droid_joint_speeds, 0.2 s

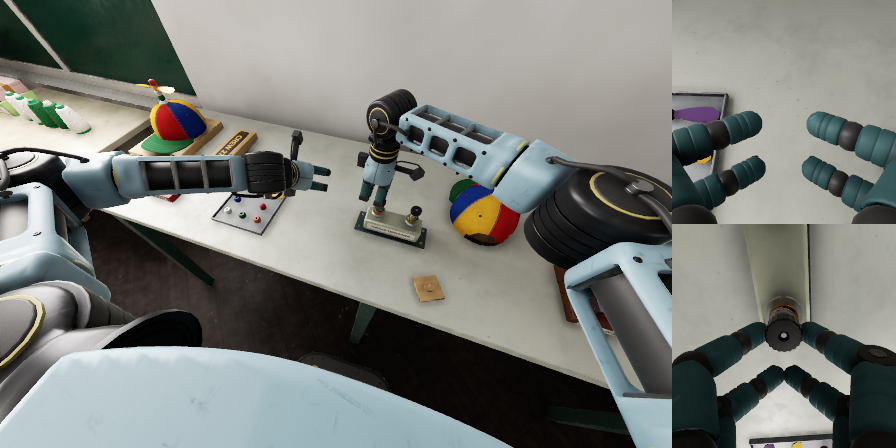R joints 91 -1 -94 58 -87 87 67, 525 45 109, 0 0 -100, -99 13 0, 21, tips 19 -18 131, 19 18 131, -19 7 127, -19 -7 127. L joints 83 67 -96 127 -147 62 -14, 540 226 126, 75 -2 -66, -2 -100 0, 26, tips 19 21 109, 19 -21 109, -19 -21 109, -19 21 109. Torso joints 672. Base. Head 17 54. Camera 123 23 542, 56 17 -81, 30 -96 0

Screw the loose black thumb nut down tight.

[0.00, -0.01, -0.03, -0.15, 0.02, -0.02, 2.12, 0.95, 0.000, 0.000, 0.000, 0.000, 0.000, 0.000, 0.000, 0.000, 0.000, 0.000, 0.000, 0.000, 0.00, 0.00, 0.00, 0.00, 0.00, 0.00, 0.00, 0.76, 0.000, 0.000, 0.000, 0.000, 0.000, 0.000, 0.000, 0.000, 0.000, 0.000, 0.000, 0.000, 0.000, 0.000, 0.000, 0.00, 0.00, 0.00]
